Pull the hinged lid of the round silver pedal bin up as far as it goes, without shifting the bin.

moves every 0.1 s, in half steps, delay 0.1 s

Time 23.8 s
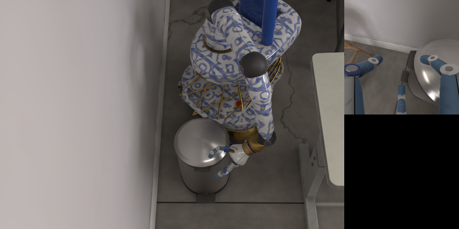C558 R502930445423561482511541591089t500447647i545526647m455526647e538818490

R492512503502502500500
hold
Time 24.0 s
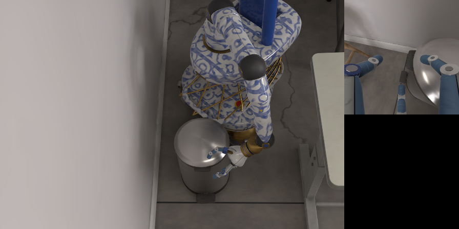C558 R501932445422561484512540591089t500447647i545526647m455526647e537820489

hold
R496502500
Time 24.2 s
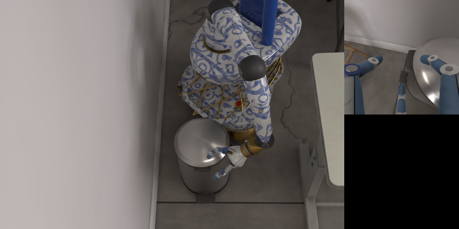C558 R501932445422561484512540591089t500447647i545526647m455526647e537821489

R478516501
R458528503
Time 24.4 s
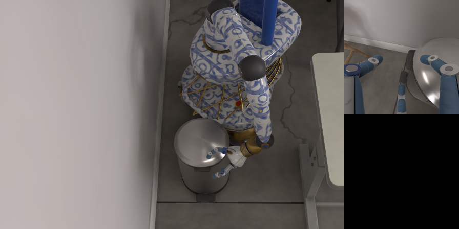C558 R500933445422561484512540591089t500447647i545526647m455526647e537821489

R444526504
R442514506
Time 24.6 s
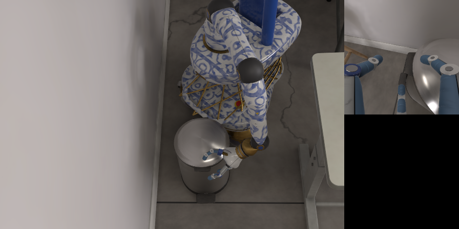C558 R494936445422561484512540591089t500447647i545526647m455526647e535824488

R448504507
R460500507
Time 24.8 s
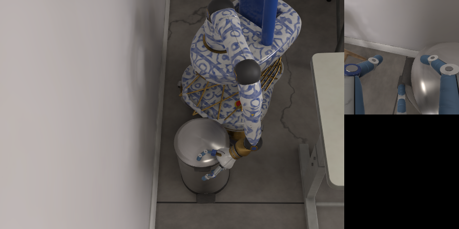C558 R488937446422561484512540591089t500447647i545526647m455526647e533825487

R472500504
R482498501
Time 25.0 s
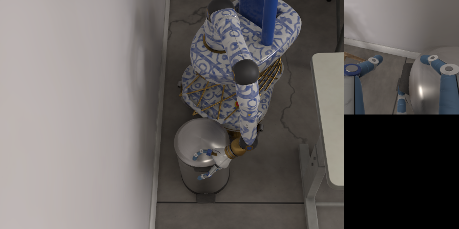C558 R484938447422561484512540591089t500447647i545526647m455526647e531824487

R492492501
R498482500
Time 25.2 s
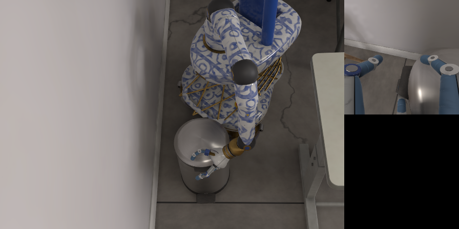C558 R483937447422561484512540591089t500447647i545526647m455526647e530824487

R500466502502500498500
R498452502502502496500
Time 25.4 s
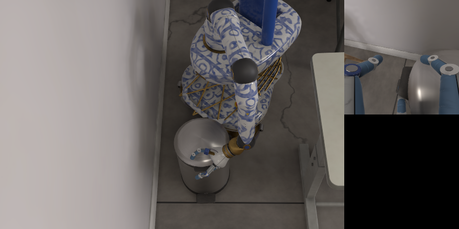C558 R483935447422561484512540591090t500447647i545526647m453526647e530822487

R498434506504504494500
R497422512504506496500
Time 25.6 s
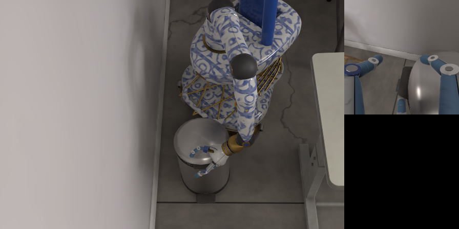C558 R483929447424563485514539591090t500447647i545526647m453527647e529817488

R495408522504510496500m502500500
R496398532504512496500
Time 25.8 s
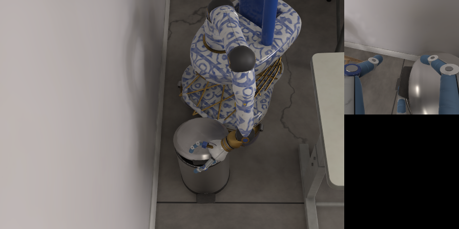C558 R482921449424564487516538591090t500447647i545526647m453527647e527808489

R497396542504514496500m502499500
R497402550504516496500m503499500
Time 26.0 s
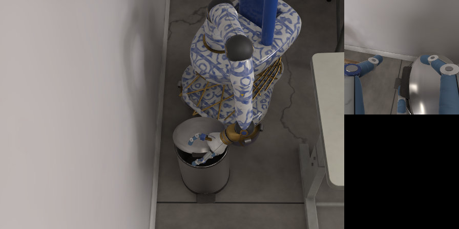C558 R482909453425566491521537591090t500447647i545526647m453527647e525797493

R498406560504518498500m503499499
R498410568504518500500m503499499
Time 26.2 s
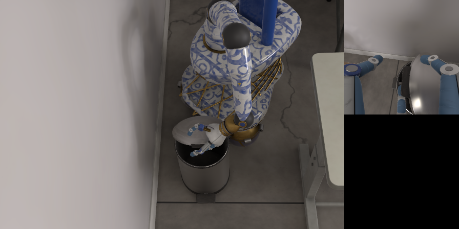C558 R482899459426567495526536590090t500447647i545526647m453527647e523787498

R499416576504518500500
R499424582506520500500m502499500
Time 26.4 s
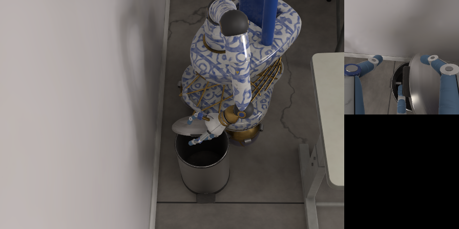C558 R482890466426567500532535588089t500447647i545526647m454526646e522779504

R500432588506522502500
R500440594506522502500
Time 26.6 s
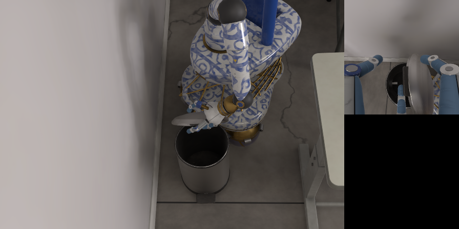C558 R482882476426567506538534586089t500447647i545526647m454526646e520771510

R502450598508522503500
R502458600508524503500
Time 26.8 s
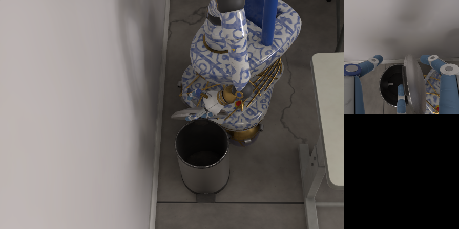C558 R482876486427567512544533584089t500447647i545526647m455526646e519765517

R502468594508522503500
R501478584508520501500m501501501
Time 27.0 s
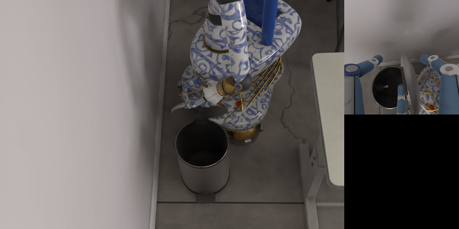C558 R482872497427566519550531581089t500447647i545526647m455525646e519761522

R500486570508518501500
R502492556506516502500
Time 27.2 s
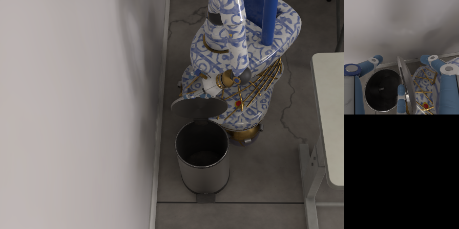C558 R482870505428565526555530578089t500447647i545526647m455526647e518758526

R501496542506512502500m501501500
R500498528504508502500m500501500
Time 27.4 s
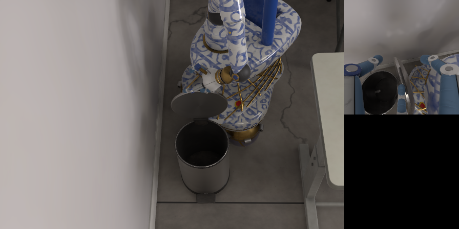C558 R483869511429564530558529576089t500447647i545526647m455526647e518757528

R501498514m499500500
hold
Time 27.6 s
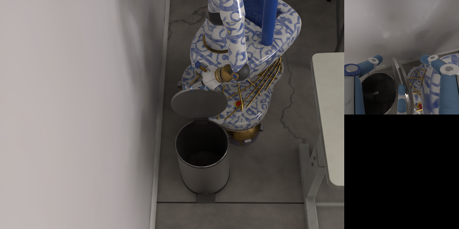C558 R483869514430563532560528575089t500447647i545526647m455527647e518757529

hold
hold
R500500502
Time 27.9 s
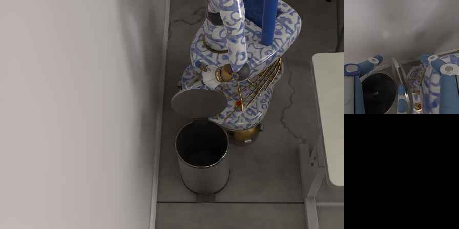C558 R483869514430563533560528575089t500447647i545526647m455526647e518757529

R500500504
R500500506500502500500
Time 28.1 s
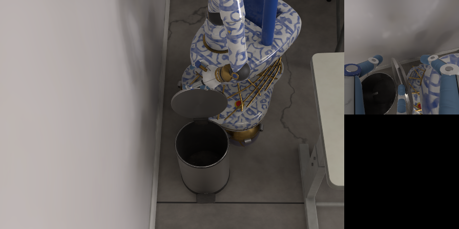C558 R483869514430563533560528575089t500447647i545526647m455526647e518757529

R499500508
R499500508502502500500
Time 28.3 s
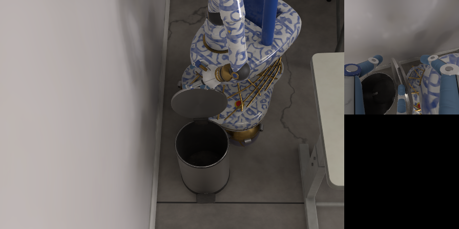C558 R483869515430563533561528574089t500447647i545526647m455526647e518757529

R500500506502502500500
R500500506
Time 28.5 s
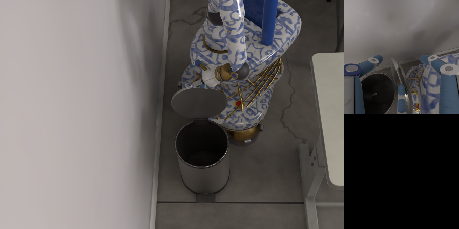C558 R483869516430563534561528574089t500447647i545526647m455526647e518757529

R501500508500502500500
R501500508
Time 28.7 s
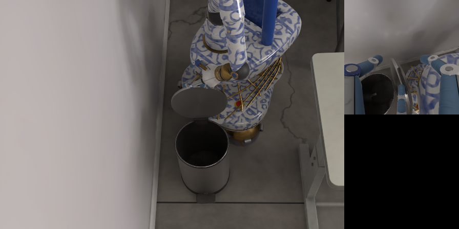C558 R483869516430563535561527574089t500447647i545526647m455526647e518757529

R501500508500502500500
R501500508502502502500
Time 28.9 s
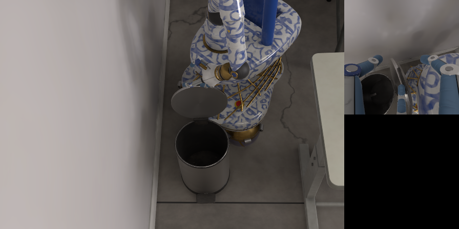C558 R483869517430563535562528574089t500447647i545526647m455526647e518757529

R499500508502502502500
R501500508500502500500
